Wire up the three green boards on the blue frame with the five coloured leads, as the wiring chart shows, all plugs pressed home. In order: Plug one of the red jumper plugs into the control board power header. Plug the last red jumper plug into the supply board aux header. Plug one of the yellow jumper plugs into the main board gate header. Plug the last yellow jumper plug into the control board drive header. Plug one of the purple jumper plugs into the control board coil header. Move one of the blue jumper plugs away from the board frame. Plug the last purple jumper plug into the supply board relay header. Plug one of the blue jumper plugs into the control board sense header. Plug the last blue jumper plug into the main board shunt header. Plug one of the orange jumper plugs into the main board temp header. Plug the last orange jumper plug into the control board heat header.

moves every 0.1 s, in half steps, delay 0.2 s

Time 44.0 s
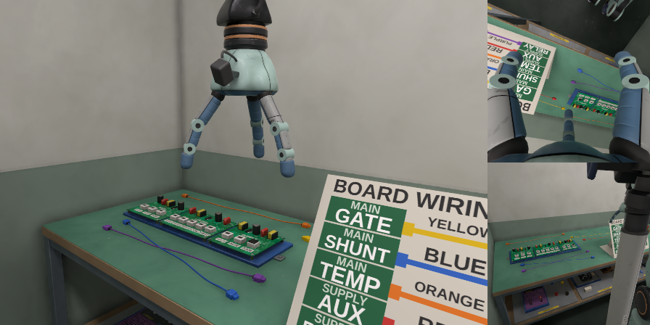C510 R499519375500600500433500574142t500418647i571541647m429541647e419456341

hold
R500494500
R500480500e500482500
R500462500e500464500
R502454501e500456500
R502458501e500458500
R500466500e500458500
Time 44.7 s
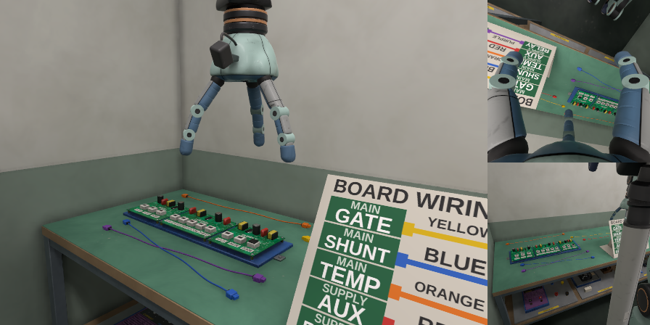C510 R499513375501600500433500574142t500418647i571541647m429541647e419452341

R498484499e500472500
hold
hold
hold
hold
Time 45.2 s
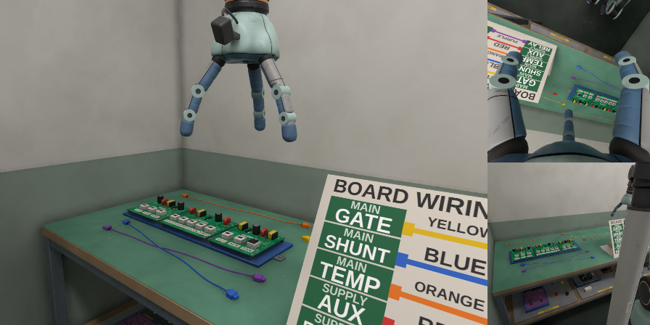C510 R499508375500600500433500574142t500418647i571541647m429541647e419444341

hold
B504499501
B512496504
B523493507
B534490510
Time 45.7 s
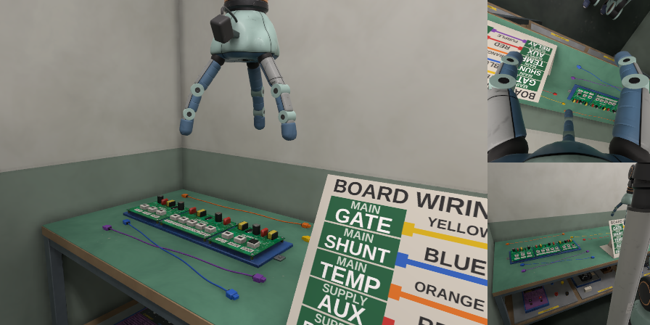C510 R499507376501600500432500574142t500418647i571541647m429541647e420444341

B544487513
B552484515
B558482517
B561482518
B563482518
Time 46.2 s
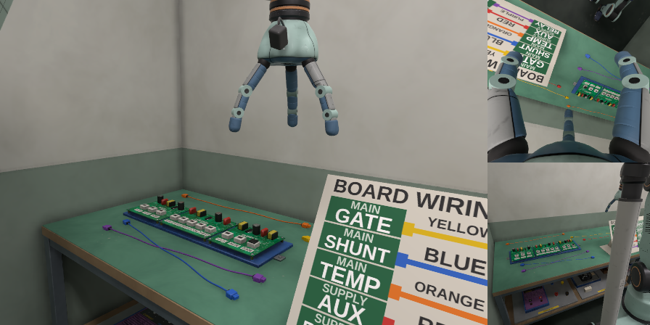C510 R521507393501600500429500570142t500418647i571541647m429541647e443444354

B562482518
B560482518
B554484516
B548486514
B540488512
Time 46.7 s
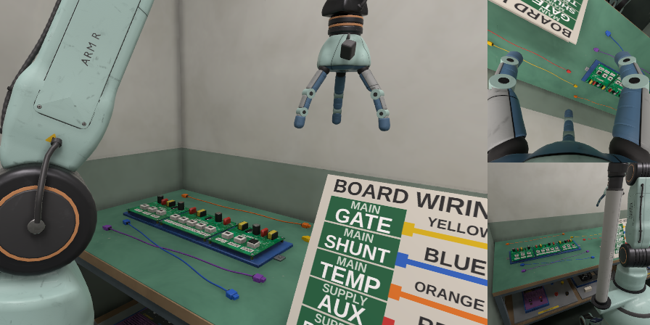C510 R545507415500600500424500565142t500418647i571541647m429541647e467444370

B531490510
R497498498 B521493506
B509497503
hold
hold
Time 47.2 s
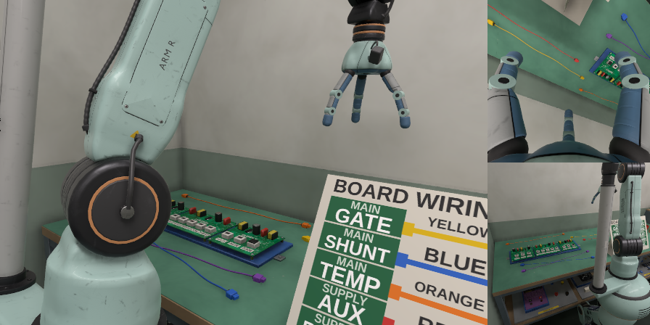C510 R559508429500600500422500563142t500418647i571541647m429541647e485444382

hold
hold
hold
hold
R500514503500506503500t500503500i497498500m503498500
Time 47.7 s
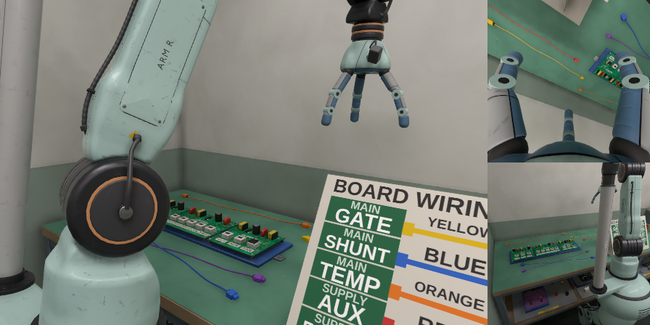C510 R558507428500600500422500563142t500418647i571541647m429541647e484444382

R504528505502512504500t500512500i490494500m510494500
R507532508501526508500i490494500m510494500
R505532506502538511500t500510499i491495499m509495499
R505536506501546516500t500506500i491495500m509495500
R507540508501554518500t500505500i490495500m510495500
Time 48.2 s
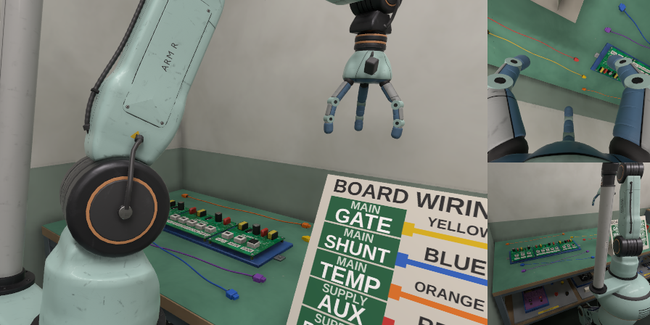C510 R559514430495600502435495576122t500431647i560534647m440534647e488446384

R508542509500556520500t500505500i490494500m510494500
R507542508500556520500t500507500i490494500m510494500
R507542508497554520500t500508500i490494500m510494500
R505542506496554522500t500508500i490494500m510494500
R507542508494556521500t500508500i490494500m510494500
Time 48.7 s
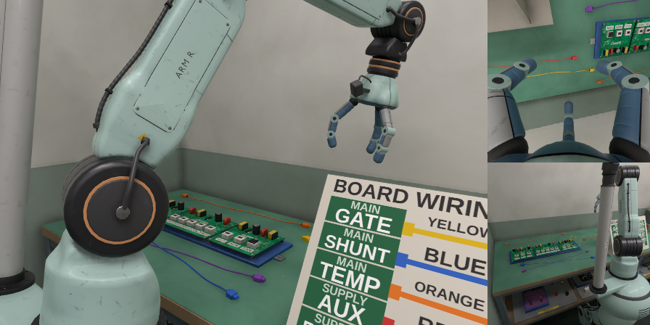C510 R560524432480598507478488597096t500439647i547527647m453527647e496450387

R507540508494554521500t500508500i490494500m510494500
R507540508493554522500t500509500i489494500m511494500
R507542508490552523500t500511500i489494500m511494500
R507542508489552524500t500512500i489494500m511494500
R507540508489552524500t500512500i495497500m505497500
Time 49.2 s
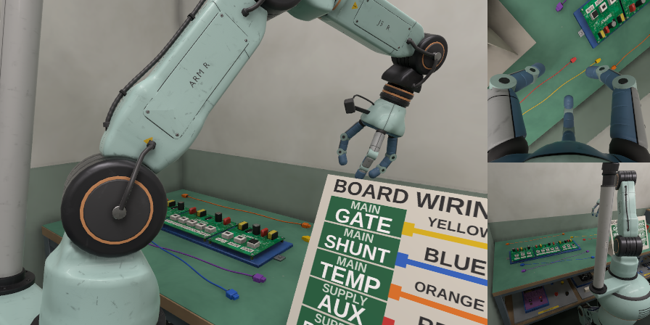C510 R562536435465592516536497593060t500454647i530517647m470517647e507458389

R505540506488552523500t500512500i495497500m505497500
R505542506486552525500t500513500
R505540506485550526500t500504499i494496498m506496498
R507540508485550526500t500513495i480489491m520489491
R505540506485550526500t500505499i494497498m506497498
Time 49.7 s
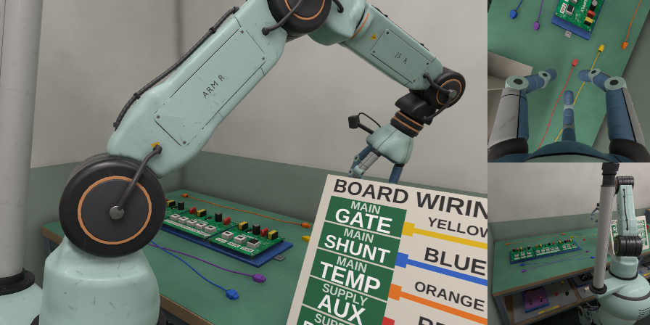C510 R563546437455586524571518568037t500472647i522513647m478513647e515464390

R504540505484550528500t500513496i487493494m513493494
R502542507483548530500t500497503i510506505m490506505
R502542507483548530500i510506504m490506504
R502540507482546531500
R501540506482546531500
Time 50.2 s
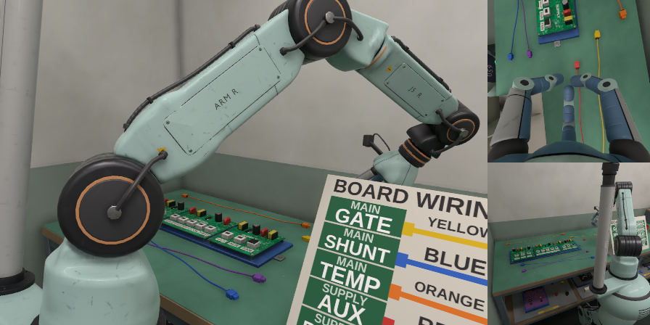C510 R564557439446577535584548525017t500480645i513508644m487508644e523472391

R501540506482546531500
R501540506480546533500
R498540506479544534500
R496542505480542533500
R496540505484532525500
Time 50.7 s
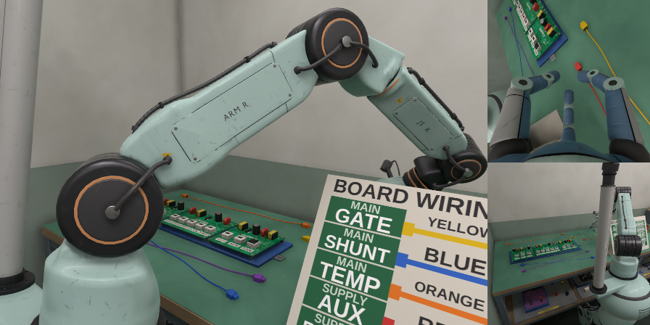C510 R564568441442567546566572480032t500476647i521512646m480512646e529480390

R496538505490522517500
R495534504496510509500
R497528500
R500520500500500500500
R500514500
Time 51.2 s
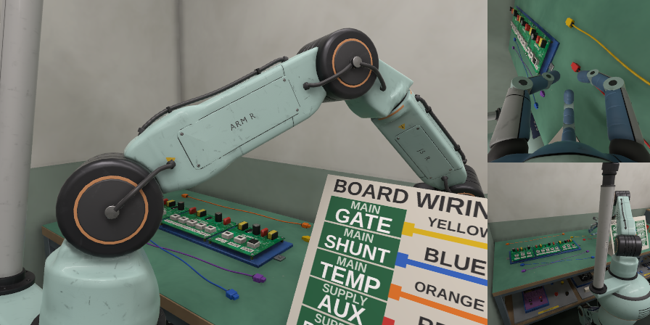C510 R563578442441561552546579459032t500476647i521512646m479512646e534486390

R500508500
R500504500
R500502500
hold
hold
R492506507
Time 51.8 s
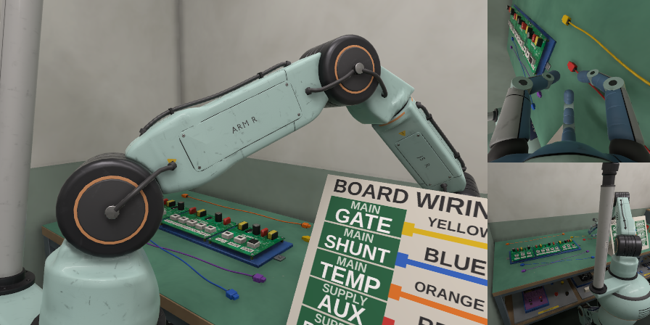C510 R563581442441561552546579459032t500476647i521512646m479512646e535489391

R484516515
R467530528498498499500
R458540536498496496500
R464538531
R476530519
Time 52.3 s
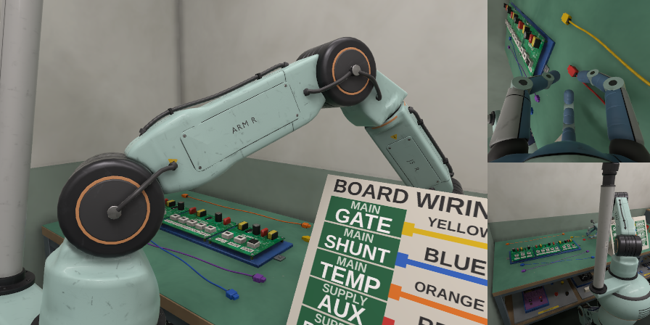C510 R558585447440562551547578459032t500476647i521512646m479512646e534489393

R488520509
R494514505
R496510505
R498506503
hold
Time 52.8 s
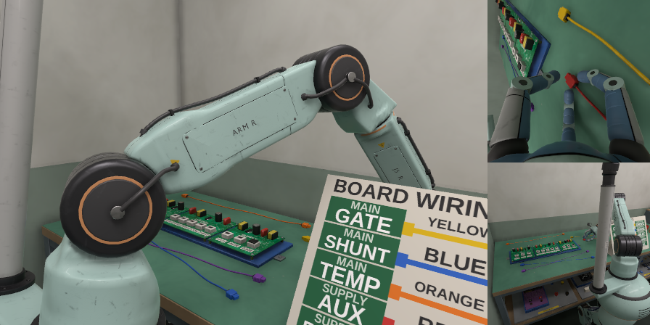C510 R553592451441563551548578460032t500476647i520512646m479512646e533491397

Ri501501501
hold
R497504500i502502501m499502501
Rt500507500i496499501m504499501
Rt500512500i491496501m509496501
Rt500509496i489495496m510495496
R499502502t500520489i474486484m526487484
Rt500528481i464481469m536481470
Rt500525483i463482467m537482468
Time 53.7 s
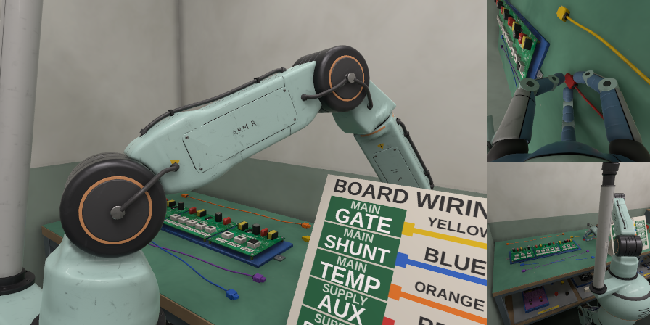C510 R553593451441563550548578460016t500486646i515507647m485507647e533491397

Rt500518487i462484467m537484468
R500494500t500517488
R500486500
R500478500
R500474500i462485467m537485468
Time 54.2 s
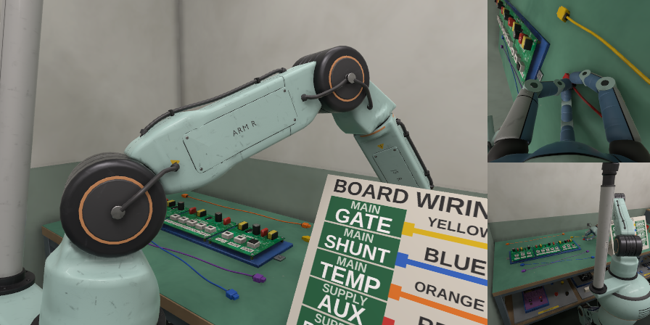C510 R553592451441563551548578460005t500497640i514502644m486503644e533491397

R500470500
R500470500
R500480500
hold
hold
